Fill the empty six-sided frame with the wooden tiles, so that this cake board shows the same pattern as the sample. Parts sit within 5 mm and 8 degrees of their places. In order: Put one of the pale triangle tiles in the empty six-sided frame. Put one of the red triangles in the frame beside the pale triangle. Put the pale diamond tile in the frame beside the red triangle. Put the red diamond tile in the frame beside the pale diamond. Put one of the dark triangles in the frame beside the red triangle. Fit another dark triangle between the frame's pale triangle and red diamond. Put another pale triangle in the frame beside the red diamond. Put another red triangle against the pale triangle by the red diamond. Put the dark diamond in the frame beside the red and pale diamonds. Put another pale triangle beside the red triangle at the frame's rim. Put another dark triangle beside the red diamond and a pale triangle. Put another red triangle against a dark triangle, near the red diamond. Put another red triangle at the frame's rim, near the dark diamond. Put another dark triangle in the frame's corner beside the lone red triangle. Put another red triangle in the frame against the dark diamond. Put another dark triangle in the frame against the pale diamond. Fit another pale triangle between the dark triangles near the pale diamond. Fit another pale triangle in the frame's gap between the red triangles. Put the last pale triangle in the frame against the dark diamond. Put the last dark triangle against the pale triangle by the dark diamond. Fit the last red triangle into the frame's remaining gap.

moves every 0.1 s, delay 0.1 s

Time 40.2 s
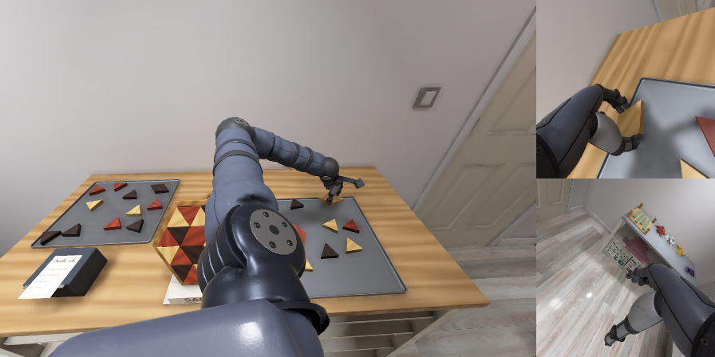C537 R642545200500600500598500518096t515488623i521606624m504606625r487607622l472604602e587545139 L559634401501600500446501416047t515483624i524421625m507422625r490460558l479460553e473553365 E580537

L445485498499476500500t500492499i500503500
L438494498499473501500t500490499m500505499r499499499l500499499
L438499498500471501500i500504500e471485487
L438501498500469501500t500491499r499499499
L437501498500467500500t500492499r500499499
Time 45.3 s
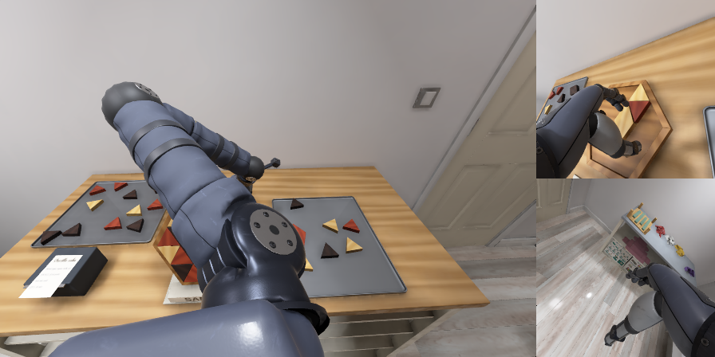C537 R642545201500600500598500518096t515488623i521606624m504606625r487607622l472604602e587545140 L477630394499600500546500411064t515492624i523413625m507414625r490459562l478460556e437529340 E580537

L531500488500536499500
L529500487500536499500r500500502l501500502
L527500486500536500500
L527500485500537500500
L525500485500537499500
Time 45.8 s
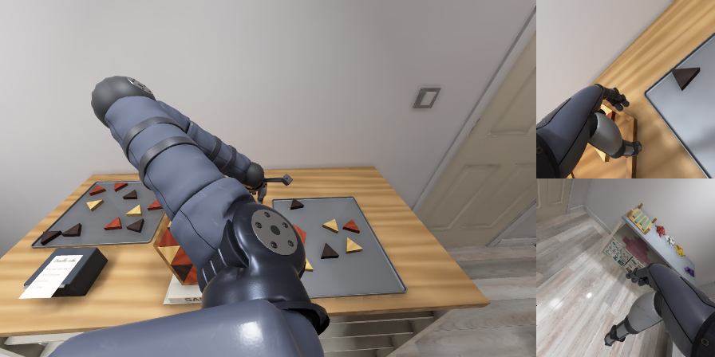C537 R642545201500600500598500518096t515488623i521606624m504606625r487607622l472604602e587545140 L494631387499600500480500402064t515493624i523413625m507414625r490459565l479461559e437526338 E580537

L524500484499536499500
L524500483499536500500
L525500483500536500500
L525500481500536499500
L525501479500536499500
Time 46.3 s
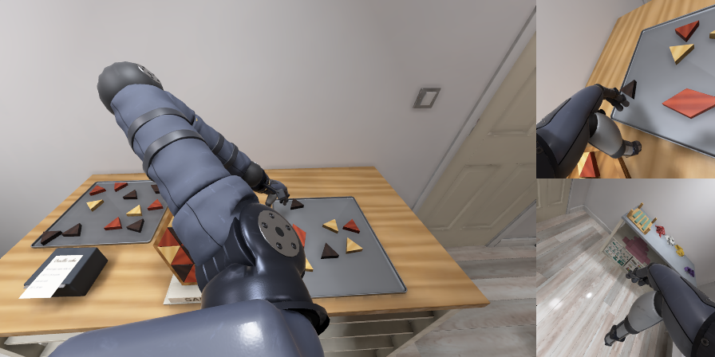C537 R642545201500600500598500518096t515488623i521606624m504606625r487607622l472604602e587545139 L507631378499600501423500437064t515493624i523413625m507414625r490459565l479461559e443521341 E580537

L524503477500536499500
L525505475499536500500
L524511474499535500500
L523518475500534500500
L516523481500528500500
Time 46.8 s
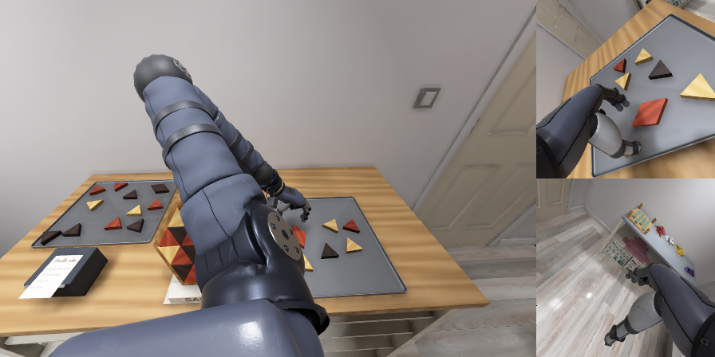C537 R642545201500600500598500518096t515488623i521606624m504606625r487607622l472604602e587545140 L520634365500600500400500499064t515493624i523413625m507414625r490459565l479461559e455523351 E580537

L508526490500521500500
L503521496500511499500r500501501
L501513499
L500506499500500500500
hold
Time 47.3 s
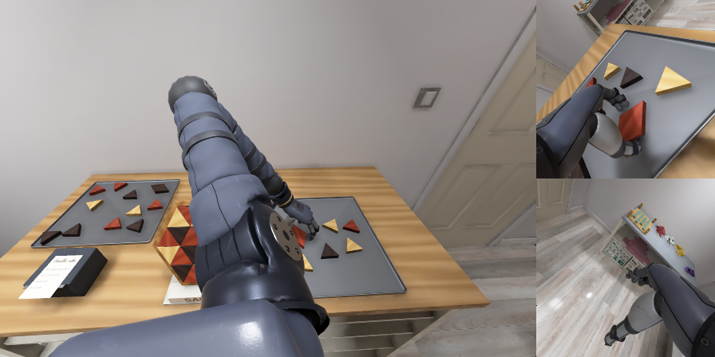C537 R643545200500600500598500518096t515488623i521606624m504606625r487607622l472604602e587545139 L524645361500600500403500525064t515493624i523413625m507414625r490460566l479461560e460531356 E580537

hold
hold
L500500500t500496500i500504500m500504500
L500501499499499500500i500505500m500505500
Lt500496500m500505500
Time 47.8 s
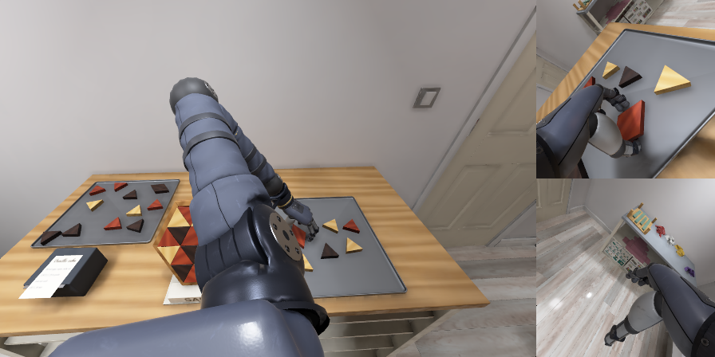C537 R643545200500600500598500518096t515488623i521606624m504606625r487607622l472604602e587545139 L524645361500600500403500524059t515490625i523416625m507417625r490460566l479461560e460531357 E580537

Lt500496500i500505500m500505500
Lt500496500i500505500m500505500
Lt500496500
Lt500499500i500501500m500501500
L499498500t501495499i500502499m500503499r500499498l500500499
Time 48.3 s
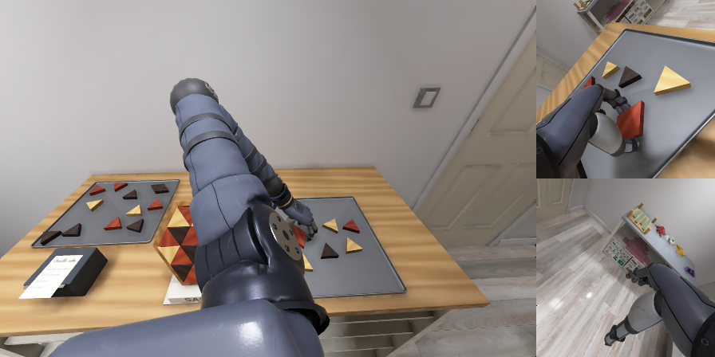C537 R642545201500600500598500518096t515488623i521606624m504606625r487607622l472604602e587545139 L524645361500600500403500524050t515487625i523422625m507422626r490460566l479461560e460531357 E580537

L499491500501499500500t501490499i500504500m500505499r500500497l500500497
L499483502501498500500t501489499i500505500
L497474511500492500500t500488499i500506500m499507499r500500497
L493470522499485500500i500507499r500500497l501499498
L486475537500480500500t500490499l501499498
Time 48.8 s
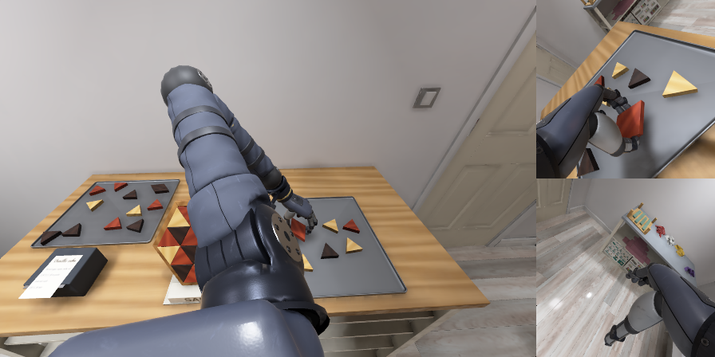C537 R642545201500600500598500518096t515488623i521606624m504606625r487607622l472604602e587545139 L522635365500600500401500512047t515485624i524423626m506423626r491460562l479460556e457523352 E580537

L479484548500476500500t500491499i500505499m500505499r500500497l501499498
L473493552500471500500t500493499i500503500m500504499l500500498
L468498551500468500500t500495499i500502500m500503499r499499498l500500498
L464499546500467500500t500495500
L462499539501466500500t500495500r499499500l500500501
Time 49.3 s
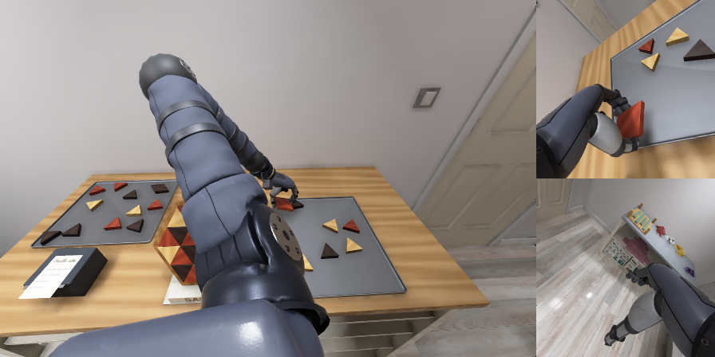C537 R642545200500600500598500518096t515488623i521606624m504606625r487607622l472604602e587545139 L509631389500600499406500465048t515486624i524423626m506423625r490460559l479459553e453520348 E580537

L459500532501465500500t500493500l500500501
L456500527501465501500t501491499i499503499m500504499r500499500
L451500522500465501500i499504499r500499499l500500499
L447500517500466500500r500499498l500499498
L444500511500468500500t500492499i500504500e483501485
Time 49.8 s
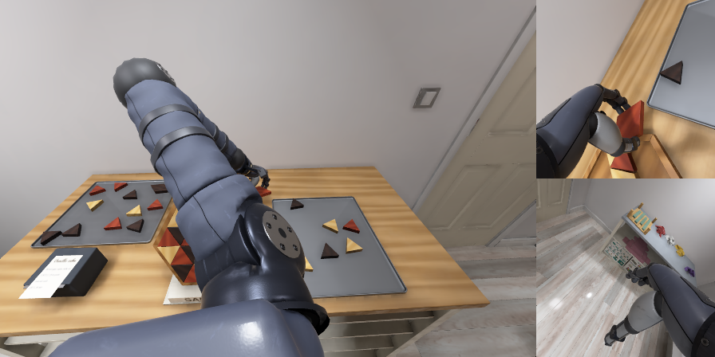C537 R642545200500600500598500518096t515488623i521606624m504606625r487607622l472604602e587545139 L485631404500600500447500415048t515485624i523423625m506423625r490459559l478459554e445521343 E580537

L443501506500470501500t500491499r500499498e485500485
L447502501501475501500e485502486
L454505498501481501500e485504487
L464508496500486501500e486508490
L473510496500490500500t500493499e488510492
